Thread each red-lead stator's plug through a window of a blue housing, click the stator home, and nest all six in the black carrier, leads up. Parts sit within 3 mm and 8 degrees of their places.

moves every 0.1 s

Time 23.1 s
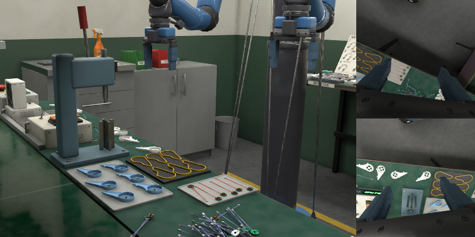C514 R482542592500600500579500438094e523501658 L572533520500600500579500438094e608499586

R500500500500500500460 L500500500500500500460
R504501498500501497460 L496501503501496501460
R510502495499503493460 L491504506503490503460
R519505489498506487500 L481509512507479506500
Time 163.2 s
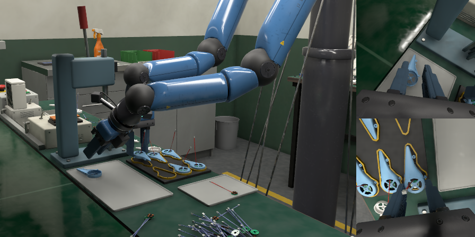C514 R467600543500600500418500443039e525529597 L438590514440571537552500586029e549531513

R500504500501500500500 L490510506
R500505499 L484517510
R500506499 L479521512
R500505500 L482520511
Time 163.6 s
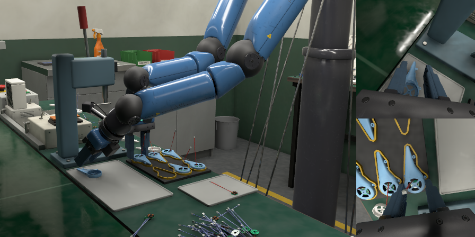C514 R467603543500600501418500443039e524528596 L431598519440571537552500585034e539526513

R500503500500499500500 L487517508
L493511504
L498506502
hold
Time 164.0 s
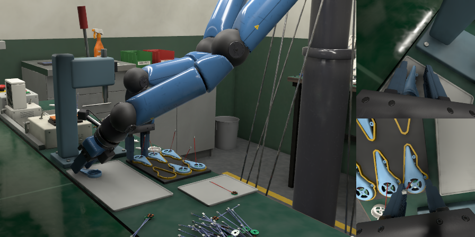C514 R467603543500600501419500442039e524528596 L428603521440571537552500586034e530519512

hold
L500500500
R500500500500500499510 L500500500500500500476
R500500500500500499503
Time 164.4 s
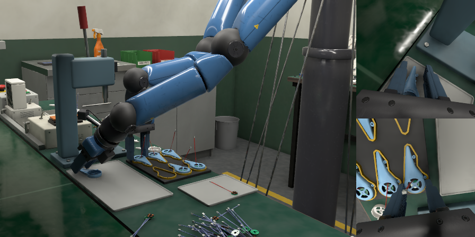C514 R467603543501600501419501442041e524528596 L428603521440571537552500586034e530518512

hold
hold
hold
hold
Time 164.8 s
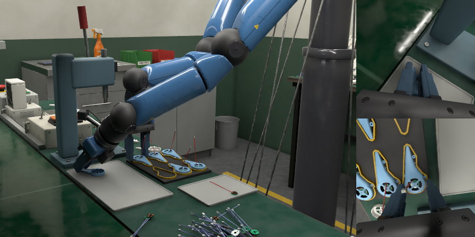C514 R467603543501600501419501442042e524528596 L428603521440571537552500586016e530519512

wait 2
L500500500500500500494
hold
R500497500 L500497500
R500492501 L500493500
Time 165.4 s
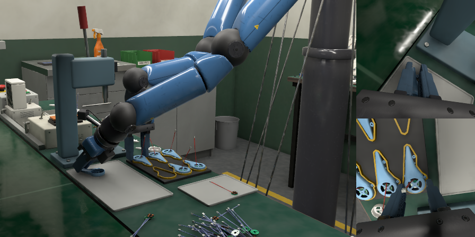C514 R467603543501600501419501442042e524528596 L428603521440571537552500585015e530519512

R501483501 L505486500503501500500
R501470500 L513478499506502501500
R502459500 L523473497511503502500
R505453500498501499500 L533469497517505503500
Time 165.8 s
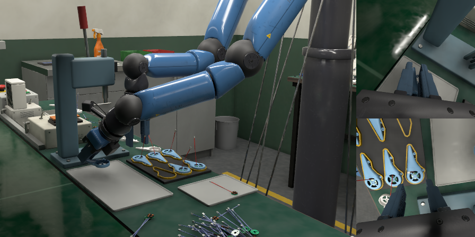C514 R467591543500600500419500442042e525529597 L433594520440567544554493584015e541527512

R512455500493501495510 L539466499521507505500
R520462500487500490500 L541464502522508507500
R527470500481501487500 L540462504523507510500
R531475500477501484500 L539460506523507512500
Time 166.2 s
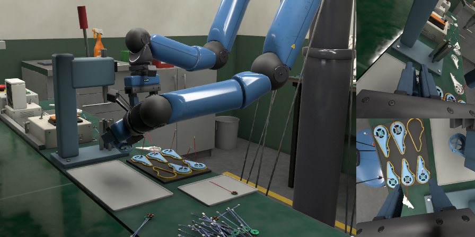C514 R475573543512597481418499443052e529532604 L451579520440542568564474573015e557534511

R531478500475501482500 L539459508522507515500
R528480498474501482500 L539458509522506517500
R524481497474501482500 L538458509522504519500
R520482496474501482500 L538458509521503521500
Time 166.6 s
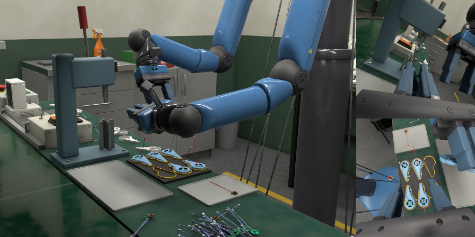C514 R488564542535577447417499444052e534536613 L468561524441504580576470557015e570538514

R516484496473502482500 L539459510520502523500
R513486496473502482500 L539461511520500525500
R509487496474501482500 L539464512519498525500
R505489496474501482500 L537468513517497525500
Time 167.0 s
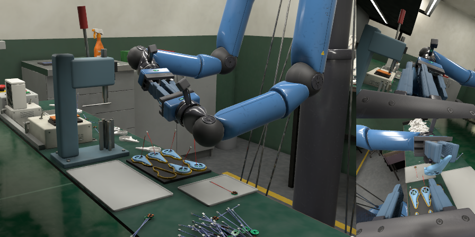C514 R493557540549538422416499446052e537537618 L485544529447461576585483550015e582540521

R501491495475502483500 L531475511514497521500
R498493495476501484500 L522484507510497515500
R496495496480501487500 L512492504506498508500
R496497497486501491500 L504497501503500503500
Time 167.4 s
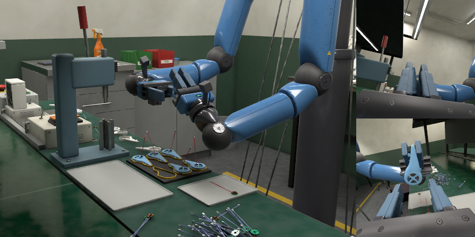C514 R493554538552497415415501448052e534536618 L495536533456439566585495552015e588540524

R497498498492501495500 L501499500
hold
hold
R501500500500500500500
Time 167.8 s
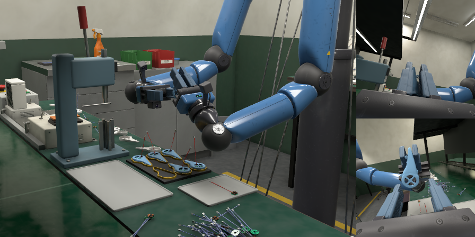C514 R492554538551488415414501449052e532536617 L496536533457438566585495552015e588540524

hold
hold
hold
R504499498502499496500
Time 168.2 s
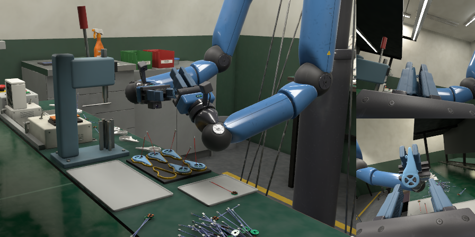C514 R492554538551488415414502448052e532536617 L496536533457438566585495552015e588540524

R508499496503499492500
R512500493504499490500
R514500492505498490500
R511499493503498493500
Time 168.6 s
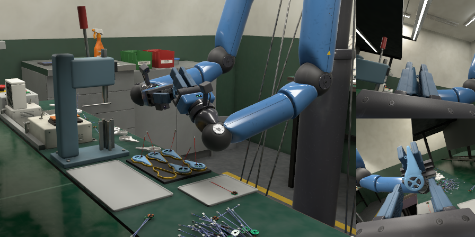C514 R498554535551486415417517447052e536537617 L496536533457438566585495552015e588540524

R505499495501500497500
R502499497501500499500
hold
R500500500
R500500501500500500460
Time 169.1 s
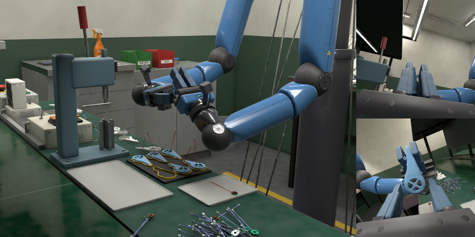C514 R498554533551486415418519447052e536537617 L496536533457438566585495552015e588540524

R500500500500500500460
R500500500500500500460
hold
R500500500500500500460
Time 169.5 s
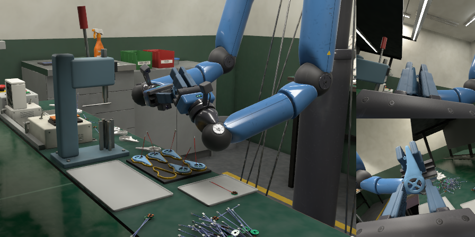C514 R498554533551486415418519447039e536537617 L496536533457438566585495552015e588540524

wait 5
L500499500500500500514
hold
hold
hold
hold
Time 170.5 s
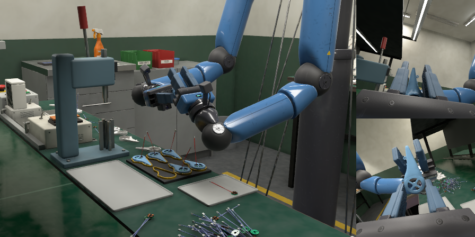C514 R498554533551486415418519447039e536537617 L496536533457438566585495552029e588540524

hold
L501500498
L504500495
L506503491497499500490
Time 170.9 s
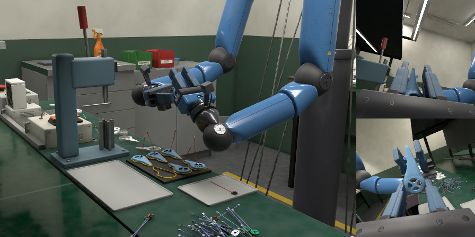C514 R498554533551486415418519447039e536537617 L497536531457439566585496552029e588540524

L509511486492499499500
L512524482486498497500
L512538481479497495500
R498501502498502502500 L512547480474497493500
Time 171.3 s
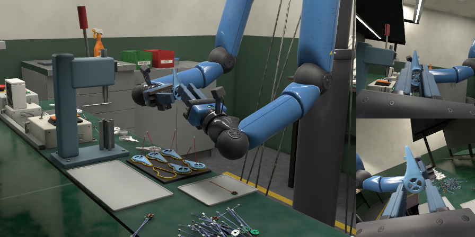C514 R498554534551486415417519447039e536537617 L502549523451460577583505555019e588540524

R492503504496504506500 L513550478471497491500
R483506508492508512500 L515550475471497489500
R474510512488514519500 L516549472472498487500
R469513514485517523500 L519547470474498485500
